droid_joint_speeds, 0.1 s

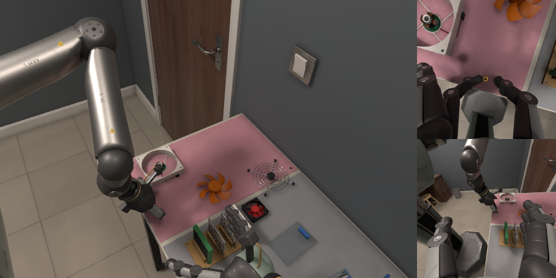R joints 44 64 -35 111 -66 47 137, 435 -152 277, -18 93 -33, 98 17 -7, 126, tips 0 -75 145, 23 74 147, 0 74 147, -23 74 147. L joints 99 15 -124 127 -73 -30 -56, 428 113 39, 37 10 -92, 22 -98 -2, 20, tips 0 23 144, 23 -98 133, 0 -15 146, -23 -100 131. Torso joints 766. Camera 285 -385 846, 37 58 -72, 85 -52 2

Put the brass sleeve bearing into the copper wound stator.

[0.00, 0.00, 0.00, 0.00, 0.00, 0.00, 0.00, 0.00, 0.000, 0.000, 0.000, 0.000, 0.000, 0.000, 0.000, 0.000, 0.000, 0.000, 0.000, 0.000, 0.00, 0.00, 0.00, 0.00, 0.00, 0.00, 0.00, 0.83, 0.000, 0.000, 0.000, 0.000, 0.000, 0.000, 0.000, 0.000, 0.000, 0.000, -0.018, -0.011, 0.000]
